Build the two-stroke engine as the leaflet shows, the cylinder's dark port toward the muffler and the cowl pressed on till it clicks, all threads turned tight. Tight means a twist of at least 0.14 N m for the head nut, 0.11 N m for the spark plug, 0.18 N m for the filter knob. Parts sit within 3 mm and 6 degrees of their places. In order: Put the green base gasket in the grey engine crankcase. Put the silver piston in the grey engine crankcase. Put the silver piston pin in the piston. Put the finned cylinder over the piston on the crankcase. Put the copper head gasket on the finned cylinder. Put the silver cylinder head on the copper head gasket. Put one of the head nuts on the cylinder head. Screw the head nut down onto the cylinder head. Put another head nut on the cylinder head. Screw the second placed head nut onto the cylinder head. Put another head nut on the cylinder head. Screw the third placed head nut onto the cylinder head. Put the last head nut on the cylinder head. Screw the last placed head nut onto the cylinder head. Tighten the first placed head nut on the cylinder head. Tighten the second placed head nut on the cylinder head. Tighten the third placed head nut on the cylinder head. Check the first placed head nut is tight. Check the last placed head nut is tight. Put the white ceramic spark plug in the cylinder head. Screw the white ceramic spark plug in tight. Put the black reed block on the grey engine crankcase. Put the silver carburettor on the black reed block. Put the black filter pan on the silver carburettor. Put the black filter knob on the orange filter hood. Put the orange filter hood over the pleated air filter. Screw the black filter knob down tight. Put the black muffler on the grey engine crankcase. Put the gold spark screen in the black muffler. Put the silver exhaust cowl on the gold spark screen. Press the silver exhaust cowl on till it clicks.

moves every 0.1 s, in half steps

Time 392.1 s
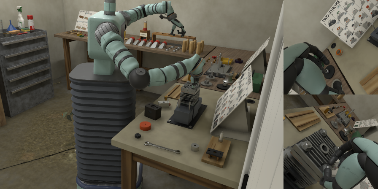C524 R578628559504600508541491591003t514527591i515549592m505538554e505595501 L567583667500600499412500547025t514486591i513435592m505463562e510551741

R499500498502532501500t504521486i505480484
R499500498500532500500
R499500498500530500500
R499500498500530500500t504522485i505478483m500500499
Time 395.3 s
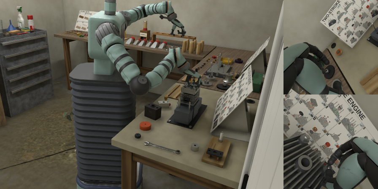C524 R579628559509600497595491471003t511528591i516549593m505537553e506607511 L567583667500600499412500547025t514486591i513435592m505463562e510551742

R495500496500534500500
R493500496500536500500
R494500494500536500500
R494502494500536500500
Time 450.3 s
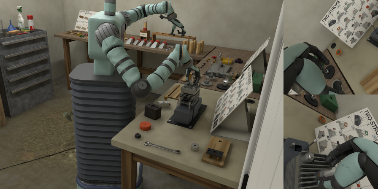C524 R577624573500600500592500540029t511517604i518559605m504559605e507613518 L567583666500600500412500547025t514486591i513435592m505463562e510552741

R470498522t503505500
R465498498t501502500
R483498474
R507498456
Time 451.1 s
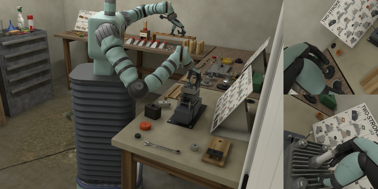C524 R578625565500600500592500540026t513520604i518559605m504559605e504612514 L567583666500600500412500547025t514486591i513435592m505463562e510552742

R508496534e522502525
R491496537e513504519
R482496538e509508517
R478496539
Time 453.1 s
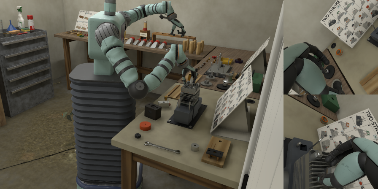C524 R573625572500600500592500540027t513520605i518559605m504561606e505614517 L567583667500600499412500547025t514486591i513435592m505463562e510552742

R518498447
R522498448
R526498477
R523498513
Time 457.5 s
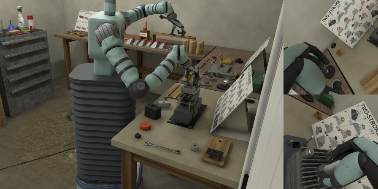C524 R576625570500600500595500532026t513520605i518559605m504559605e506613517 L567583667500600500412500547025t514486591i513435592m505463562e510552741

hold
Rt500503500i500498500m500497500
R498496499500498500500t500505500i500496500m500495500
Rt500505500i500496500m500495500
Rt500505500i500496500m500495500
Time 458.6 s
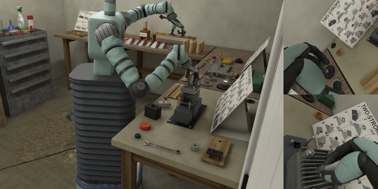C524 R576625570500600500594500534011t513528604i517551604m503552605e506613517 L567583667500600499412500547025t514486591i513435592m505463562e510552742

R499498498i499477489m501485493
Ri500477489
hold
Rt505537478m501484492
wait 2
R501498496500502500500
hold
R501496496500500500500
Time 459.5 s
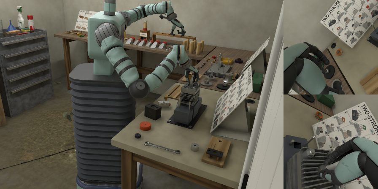C524 R576625570500600500594500533010t513528604i517550604m501552605e506613517 L567583667500600499412500547025t514486591i513435592m505463562e510552741

hold
hold
hold
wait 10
R501498496500516500500
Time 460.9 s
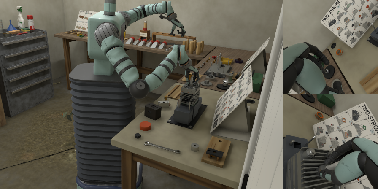C524 R576625570500600500595500532010t513528604i517550604m501552605e506613517 L567583667500600499412500547025t514486591i513435592m505463562e510552741

R501498496500532500500e505510518
R501496496500538500500
R501496496499538498500t505537478m503483492
R501498496499538498500
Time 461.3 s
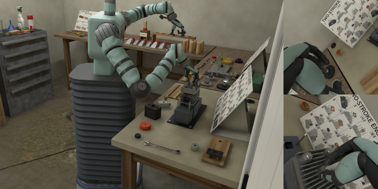C524 R576625571500600500600500506010t510528604i518549604m505553606e507615521 L567583667500600499412500547025t514486591i513435592m505463562e510552741

R500496494500538500500
R500496494500538500500
R500496494500536500500t509538477i498480489m496483491
R500496494500536500500
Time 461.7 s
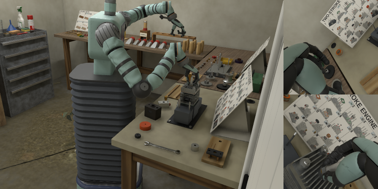C524 R576625571500600500598500479010t506528603i519547604m506554606e509618527 L567583667500600499412500547025t514486591i513435592m505463562e510552741

R500496494500538500500t513538477i498481490m497481490
R500496492498538499500
R500496492498536499500t516537477i497483491
R499496491500538500500
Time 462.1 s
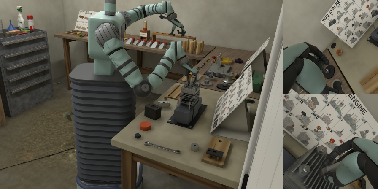C524 R576625571500600500588500453007t505529603i520546603m499551605e510622537 L567583667500600499412500547025t514486591i513435592m505463562e510552741

R499496491500536500500
R500496492498522499500t517537477i496482490
hold
Rt519537477
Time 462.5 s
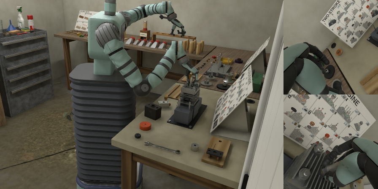C524 R576625571500600500582500443006t504530603i520545603m499551605e509624546 L567583667500600499412500547025t514486591i513435592m505463562e510552741

R499496491
R497498495500500500500
Rt521538476
hold
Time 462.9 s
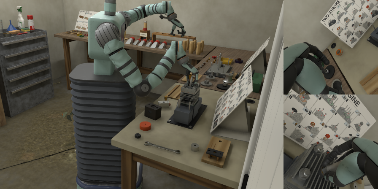C524 R576625571501600500583500444006t504530603i520546603m499552605e509624545 L567583667500600499412500547025t514486591i513435592m505463562e510552741

hold
R499498498500500500500t522538475i497481489m505482490
hold
hold
hold
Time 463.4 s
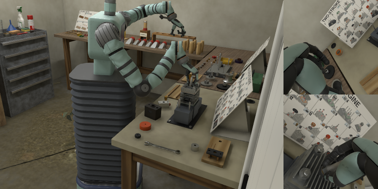C524 R576625571501600500583499444008t504530603i519546603m502553605e509624545 L567583667500600499412500547025t514486591i513435592m505463562e510552741

R499498498500500500500
hold
hold
hold
hold
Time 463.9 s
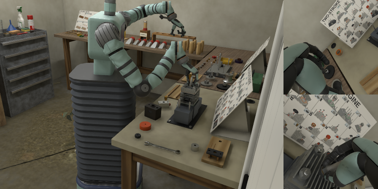C524 R576625571501600501583499445008t504530603i519546603m502553605e509624544 L567583667500600499412500547025t514486591i513435592m505463562e510552741

R498496493499506502500t515523491i498489495m502488495
R499496491499510504500t502502500i500499500m500499500
R499496491t500499500i500501500m500501500
R499496491t500499500i500502500m500502500
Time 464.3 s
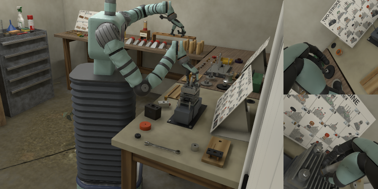C524 R577625571500600500581500442011t503527603i520548604m502554606e509624547 L567583667500600499412500547025t514486591i513435592m505463562e510552741

Rt501499500i499502500m500502500
Rt501498500i499502500m500503500
Rt505492500i499508500m500506500
Rt508492501i499511501m501504500
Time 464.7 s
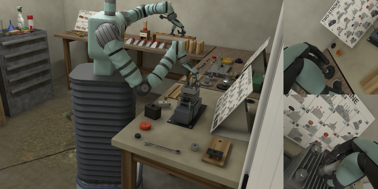C524 R576625570500600500581500441021t506522603i520553604m502559606e509624547 L567583667500600500412500547025t514486591i513435592m505463562e510552741

Rt507495501i498511501m501501500
R498492499t505498501i498506501m501500500
R499462496501498498500t502494500i499507500m501506499
R502432488t501489500i500511500m501512500e512498579
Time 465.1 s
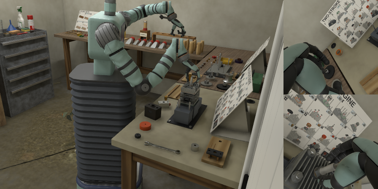C524 R577619569501600500581500442034t512516604i518564605m503562605e510624550 L567583667500600500412500547025t514486591i513435592m505463562e510552741

R501422469t501484500i500515500m500516500e514490596
R501430448498498501500t501482500i500517500m500517500e520480565
R505472428t501486500m500513500
R508518411498496499500
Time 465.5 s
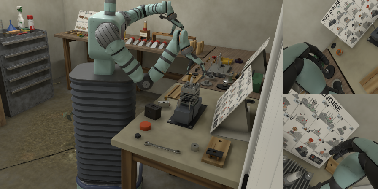C524 R578610557500600500582500443072t513497605i518582605m503581606e513622562 L567583667500600499412500547025t514486591i513435592m505463562e510552741

R509540402
R508544404501496498500e468504371
R507546408501496498500e463494376
R508546411500496500500e458488391
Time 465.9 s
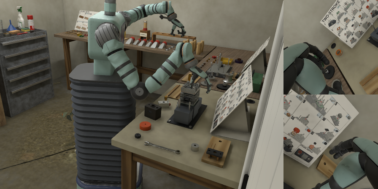C524 R581621536500600500584500446075t513495604i518583605m503583606e506623535 L567583666500600500412500547025t514486591i513435592m505463562e510552742

R508546412500496500500
R508546412501496498500
R508546411501496498500
R509548409501496498500
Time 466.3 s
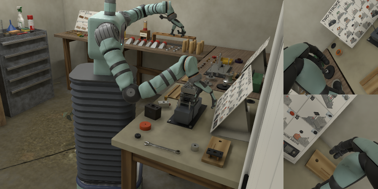C524 R583632517499600500586501448075t513495604i518583605m503583606e498620518 L567583667500600499412500547025t514486591i513435592m505463562e510552742

R509548409501496498500
R508546411501496498500
R508546411499496498500
R508546411499496498500
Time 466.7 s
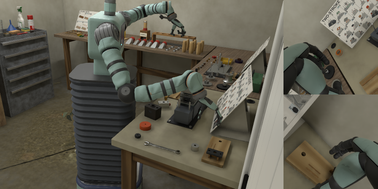C524 R585643497499600500587501451075t513495604i518583605m503583606e493616510 L567583667500600500412500547025t514486591i513435592m505463562e510552742

R508548411501496498500
R510546413501496498500
R508542419
R505538428499498498500
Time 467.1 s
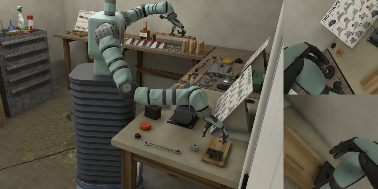C524 R588653478499600501589501454075t513495604i518583605m503583606e495611506 L567583666500600500412500547025t514486591i513435592m505463562e510552741

R506530447
R503522463498498499500
R501510484
R499502498
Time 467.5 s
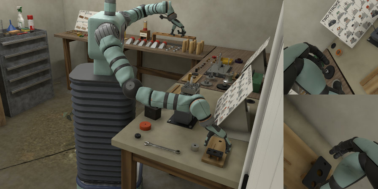C524 R589658471500600500589500455075t513495604i518583605m503583606e499608506 L567583666500600500412500547025t514486591i513435592m505463562e510552741

R498498501
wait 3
R499496502
hold
hold
R498510501
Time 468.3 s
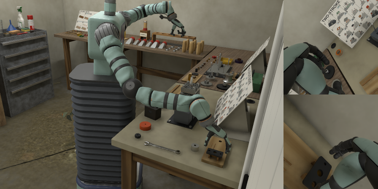C524 R589658471500600500589500455075t513495604i518583605m503583606e499608506 L567583667500600500412500547025t514486591i513435592m505463562e510552741

R498522501
R498522501
R498516501
R498506501
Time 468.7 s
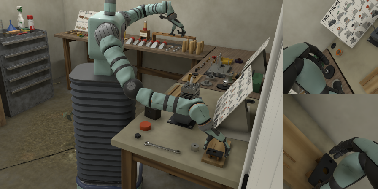C524 R589663471500600500589500455075t513495604i518583605m503583606e500609507 L567583666500600500412500547025t514486591i513435592m505463562e510552741

R498500501
hold
hold
R498496501500502500500t500503500i500497500m500498500
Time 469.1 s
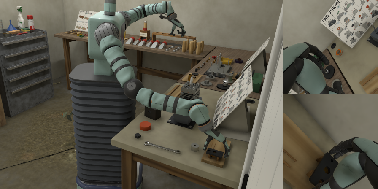C524 R589664471500600500589500455075t513496604i518583605m503583606e500609507 L567583667500600500412500547025t514486591i513435592m505463562e510552741

Rt500505500i500495500m500496500
Ri500495500m500496500
Rt499505500i500495500m500496500
Rt499505500i500495500m500495500
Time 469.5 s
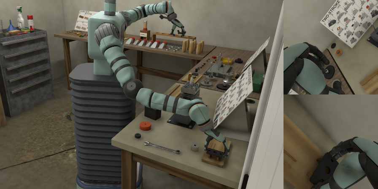C524 R588664471500600500589500454064t513501605i518577605m503578606e500609508 L567583667500600500412500547025t514486591i513435592m505463562e510552741

Rt499500500i500499500m500495500
Rm500499500
Rt501505501i500497501
Rt501511501i500494501m500499500
Rt501514500i500492500m500498499
Rm500497500
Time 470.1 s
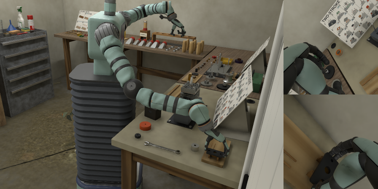C524 R588664471500600500589500454062t513502605i518576606m503577605e500609508 L567583667500600500412500547025t514486591i513435592m505463562e510552741

Rt500511500e500488487
Ri499491500m500496500e497476476
Re497472476
Re500472479
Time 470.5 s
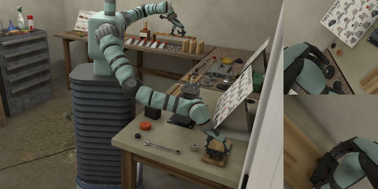C524 R589664471500600500589500454062t513502605i518576605m503577605e499605503 L567583666500600500412500547025t514486591i513435592m505463562e510552741

Re501476484
hold
hold
hold
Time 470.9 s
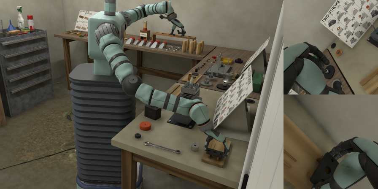C524 R588664471500600500589500454062t513502605i517576605m503577605e499602501 L567583666500600500412500547025t514486591i513435592m505463562e510552742

R498460501
R498426508
R496416532
R497420558
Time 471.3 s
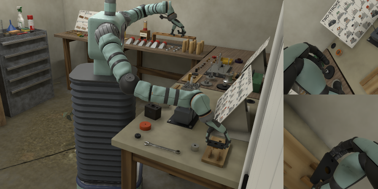C524 R588652474500600500589500454062t513502605i517576605m503577605e495599497 L567583666500600500412500547025t514486591i513435592m505463562e510552741

R499428577
R501438586
R500442590502502501500
R499442592
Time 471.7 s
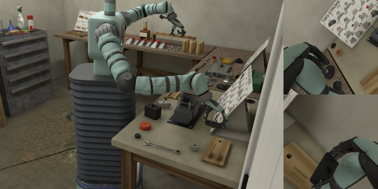C524 R589638492500600500588500453062t513502605i517576605m503577605e494598496 L567583667500600500412500547025t514486591i513435592m505463562e510552741

R499442592
R499440592
R499440592
R500442590500500500500
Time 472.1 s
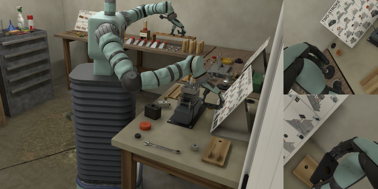C524 R589625512500600500588500453062t513502605i517576605m503577605e499597498 L567583667500600500412500547025t514486591i513435592m505463562e510552741

R499442592
R499440592e551484524
R499442592
R500442590
